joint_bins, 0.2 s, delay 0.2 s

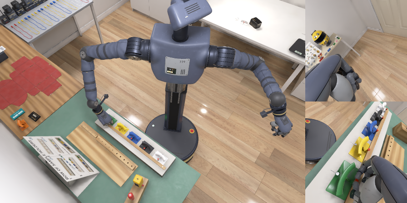R joints -25 72 -27 90 100 -30 -78, 233 -453 71, -15 -20 -97, 47 85 -25, 0, tips 17 36 106, 19 56 108, 7 43 68, -10 41 61, -21 41 55. L joints -44 42 53 125 40 -75 35, 301 566 343, 1 0 -100, -75 -67 0, 0, tips 21 -44 80, 18 -47 124, 6 -44 74, -10 -40 66, -22 -38 60. Torso joints 940. Base. Camera 897 37 1444, -53 -12 -84, -17 98 -3

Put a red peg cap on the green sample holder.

128 128 128 127 129 128 126 0 128 128 128 128 128 128 128 128 128 128 128 128 128 128 128 128 128 128 128 128 128 128 0 128 128 128 128 128 128 128 128 128 128 128 128 128 128 128 128 128 128 128
